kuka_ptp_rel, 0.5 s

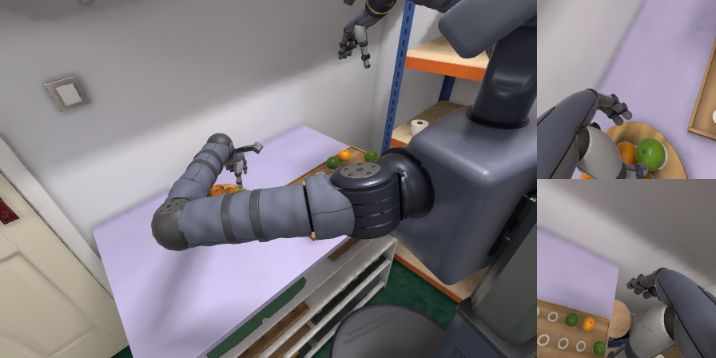R joints 118 27 -76 99 -96 101 -109, 500 -60 453, 0 0 -100, 100 0 0, 96, tips 15 -12 123, 21 106 124, 4 106 125, -13 107 122, -28 104 102. L joints 72 68 -79 99 77 -49 9, 571 322 123, 0 0 -100, -91 41 0, 61, tips 15 -9 124, 24 -85 126, 6 -85 125, -10 -41 64, -22 -40 58. Torso joints 661. Base. Camera -197 464 706, 75 -23 -62, -38 -92 -11

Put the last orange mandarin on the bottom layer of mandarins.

L: PTP_REL {A1 0.90, A2 -14.29, A3 -0.42, A4 4.29, A5 -15.19, A6 -7.56, A7 22.23}
L: GRIP(61.1)
L: SET_ring({ring_x 0.0, ring_y 0.1, ring_z 1.4})
L: SET_little({little_x 0.2, little_y 0.5, little_z 1.1})
